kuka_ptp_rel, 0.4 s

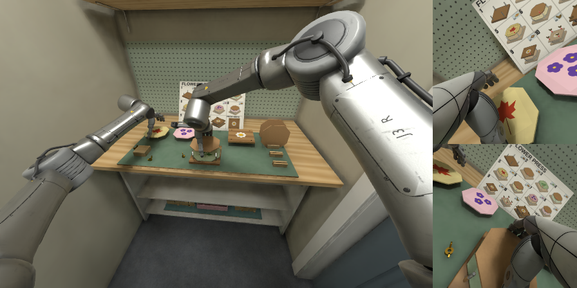R joints 121 22 -117 73 -88 52 -97, 701 70 72, 5 -2 -100, 99 -9 5, 104, tips 7 -24 127, 25 123 128, 7 121 130, -11 122 126. L joints 67 45 -44 61 56 -61 21, 881 354 49, 9 -1 -100, -99 8 -9, 104, tips 6 38 115, 25 -139 115, 7 -140 115, -11 -140 111. Torso joints 517. Base. Head 1 34. Camera 142 2 455, 83 1 -56, 1 -100 0

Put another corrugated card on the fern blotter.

R: PTP_REL {A1 0.17, A2 -0.30, A3 -0.39, A4 0.22, A5 -0.60, A6 0.04, A7 0.60}
L: PTP_REL {A1 -0.52, A2 -0.29, A3 -0.06, A4 -0.16, A5 -0.33, A6 0.59, A7 0.06}
L: SET_thumb({thumb_x 0.8, thumb_y -6.0, thumb_z 3.9})
L: SET_index({index_x 0.0, index_y 5.9, index_z 4.9})
L: SET_middle({middle_x 0.0, middle_y 5.0, middle_z 5.1})
L: SET_ring({ring_x -0.1, ring_y 4.6, ring_z 5.4})
